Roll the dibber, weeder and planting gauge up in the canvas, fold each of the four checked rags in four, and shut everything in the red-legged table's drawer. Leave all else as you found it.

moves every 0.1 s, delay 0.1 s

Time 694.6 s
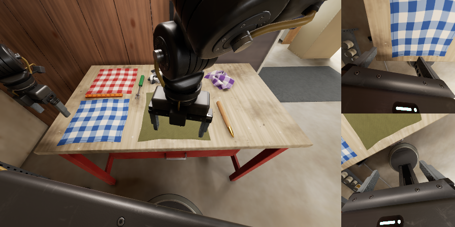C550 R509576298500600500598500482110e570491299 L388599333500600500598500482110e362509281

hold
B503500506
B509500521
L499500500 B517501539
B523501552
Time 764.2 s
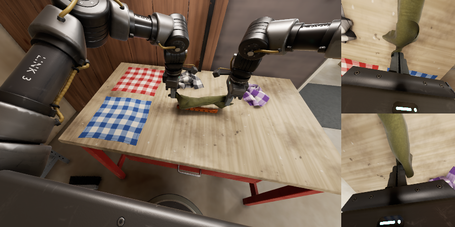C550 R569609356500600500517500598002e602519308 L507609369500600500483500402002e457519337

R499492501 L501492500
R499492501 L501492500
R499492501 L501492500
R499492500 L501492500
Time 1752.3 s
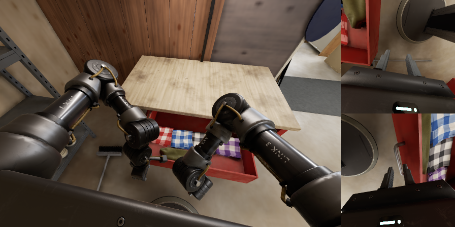C550 R531676294506594534517466592026e552577315 L476657293499600494482494402043e444565343

hold
hold
R501501501
R501502501e508506499
R500504502e512510499
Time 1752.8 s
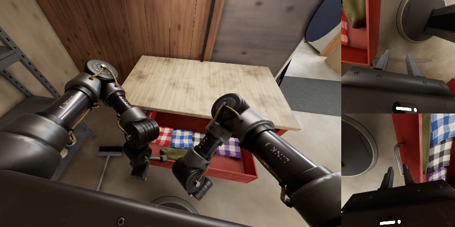C550 R531676294506594534517466592026e553578315 L476657293499600494482494402043e444565343

R500506503e513511498
R501508503e510509499
R501508503e508507499
R500509503
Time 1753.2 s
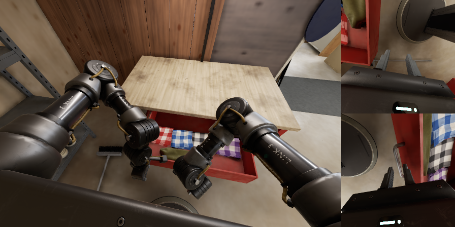C550 R532679295506594534517466592026e557582314 L475657293499600494482494402043e444566343

R501508503
R501509504
R501508504
R500508504
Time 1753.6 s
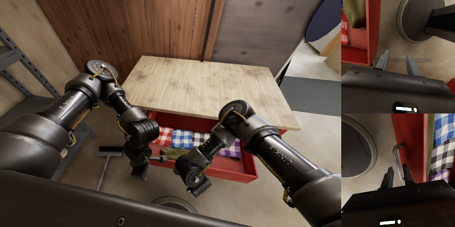C550 R532683297506594534517466592026e560584314 L476657293499600494482494402043e444565343

R500507502e510509497
R501505501e512511497
R501503501e511509497
Re506505498
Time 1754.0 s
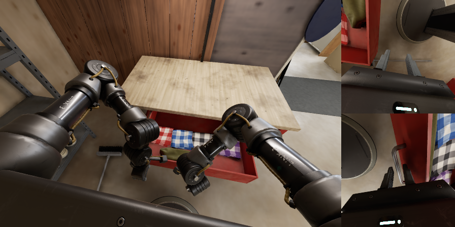C550 R532685298506594534517466592026e564587312 L476657293499600494482494402043e444565343

hold
hold
hold
R500499500500500500474
